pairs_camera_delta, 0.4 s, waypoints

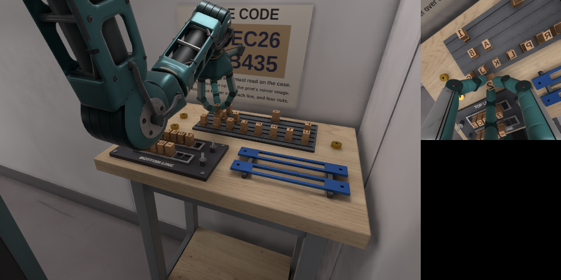R 21 -98 690, 13 75 65, 14 64 -76, 16, tips 0 -18 152, 11 6 151, -16 9 153. Base. Camera 354, -1 -87 -50

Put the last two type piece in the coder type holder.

position x=-81 y=+58 z=-98 rotation rx=-1.1 ry=-2.1 rz=+1.1 grip=-14 thumb thumb_x=+0 thumb_y=+9 thumb_z=-4 index index_x=-9 index_y=-4 index_z=-5 middle middle_x=+14 middle_y=-7 middle_z=-7 | base forward=+0 left=+0 turn_left=+0.0
